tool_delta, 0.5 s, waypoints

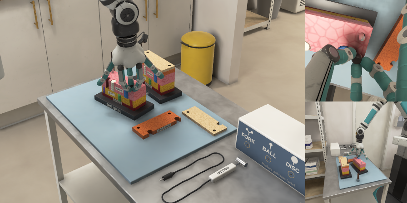R -68 672 1134, 5 100 5, 12 5 -99, 12, tips 0 -14 147, 98 -32 141, 9 12 147, -8 12 147, -97 -31 142. Base. Camera 793, 0 54 84, 100 0 0

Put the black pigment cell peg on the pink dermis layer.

R500500500500500500505t500497499i501500500m501502499r498501499l499500500
